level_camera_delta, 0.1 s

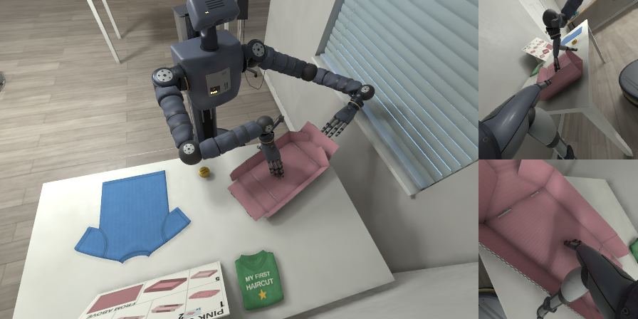R 177 875 561, -20 96 21, 66 29 -69, 96, tips 20 -19 120, 26 136 106, 4 155 99, -17 139 104, -37 121 88. L 507 830 717, -19 97 -17, 71 26 65, 96, tips 16 31 114, 25 -138 103, 4 -144 111, -17 -139 104, -37 -122 87. Base. Camera 1677, 4 85 53, 100 -5 0

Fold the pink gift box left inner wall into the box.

R499508498503500503499t493523505i498501499m501487513r502489509 L501501499500500500500t500500500i500500500m500500500r500500500l500500500 B500500500
